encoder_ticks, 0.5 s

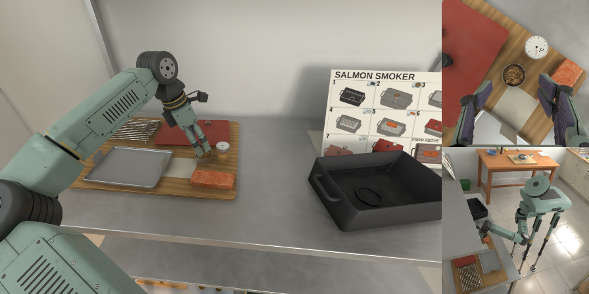R joints -72 99 70 97 70 92 26, 724 136 93, 18 -26 -95, -82 -57 0, 78. Torso joints 575. Base. Head 6 38. Camera 242 9 457, 78 8 -62, 11 -99 0
1225,3179,2841,3146,2840,3099,2339,78,575,0,0,2048,2117,2481

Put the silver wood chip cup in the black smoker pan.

1237,3142,2886,3170,2883,3055,2329,78,575,0,0,2048,2117,2481
